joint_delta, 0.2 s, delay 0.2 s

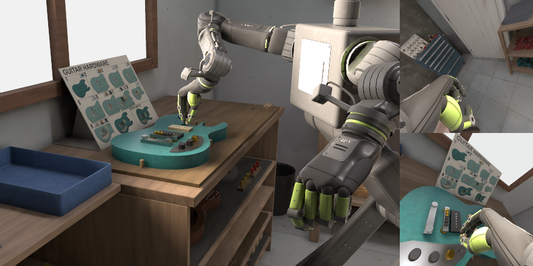R joints 103 45 -114 131 66 -108 147, 388 -250 127, 4 -6 -100, 46 -89 7, 1, tips 16 38 124, 23 54 125, 5 54 125, -10 43 56, -22 41 51. L joints 130 108 -113 106 69 -74 22, 363 578 185, 0 0 -100, -92 -39 0, 11, tips 17 -28 106, 17 -65 108, 7 -44 74, -10 -40 66, -21 -39 59. Torso joints 373. Base. Camera 652 1092 496, -21 -93 -29, -98 22 1

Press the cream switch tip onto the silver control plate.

R476491458546500492605499t499514495i498491497m500492497r500500500l500501500 L499501499501499502501500t500500500i500500500m500500500l499500500 T501 B500500500
